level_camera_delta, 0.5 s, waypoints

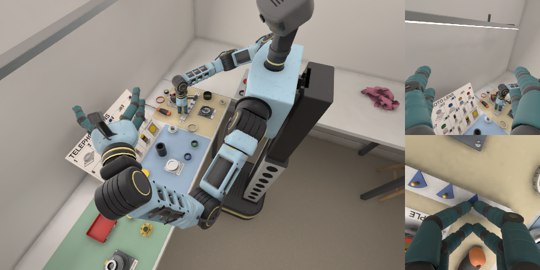R -122 910 791, 0 100 0, 3 0 -100, 2, tips 18 -9 131, 19 9 132, -19 6 131, -19 -6 131. L -212 334 303, -37 7 93, 93 -6 37, 112, tips 19 66 131, 19 -66 131, -19 -66 131, -19 66 131. Base. Camera 937, 0 83 56, 100 0 0

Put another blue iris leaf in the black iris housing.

R515475500500493500498t500504499i500491497m500496499r500504499 L500500501500500500500 B500500500
